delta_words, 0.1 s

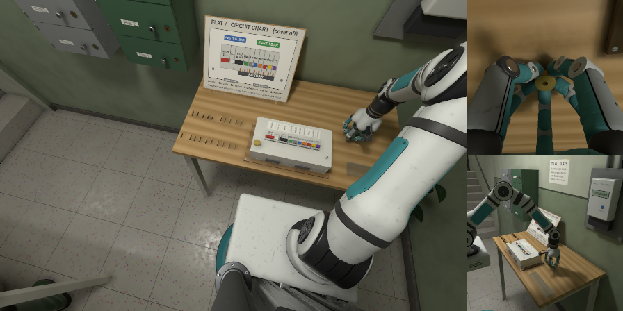R 512 727 461, 0 100 0, -29 0 96, 19, tips 0 -17 146, 17 -6 146, 10 14 146, -11 14 146, -17 -5 146. Base. Camera 760, 0 90 44, 100 0 0

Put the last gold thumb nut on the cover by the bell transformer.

R left 16 up 25 near 14 ccw 7 close 15t500508496i487506492m492490493r509489493l513503493 B500500500
